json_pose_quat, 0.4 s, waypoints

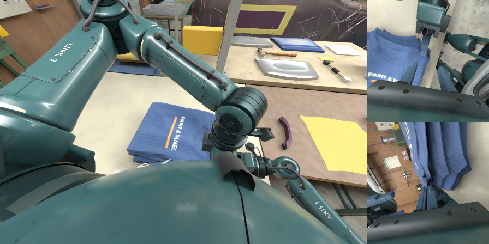R 275 -33 903, -16 95 -27, 5 -27 -96, 2. L 255 -21 988, 0 1 -100, -99 -14 0, 51. Base. Head 18 52. Camera 101 23 1340, 59 19 -79, 31 -95 0
{"right": {"position": [0.275, -0.033, 0.903], "rotation": [0.602, -0.794, -0.068, 0.049], "gripper": 0.002}, "left": {"position": [0.255, -0.021, 0.988], "rotation": [0.001, -0.755, 0.656, 0.002], "gripper": 0.051}, "base": [0.000, 0.000, 0.000], "head": [0.313, 0.908]}

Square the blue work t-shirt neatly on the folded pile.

{"right": {"position": [0.273, -0.034, 0.905], "rotation": [0.605, -0.792, -0.067, 0.049], "gripper": 0.001}, "left": {"rotation": [0.004, -0.755, 0.656, 0.002]}, "head": [0.312, 0.906]}
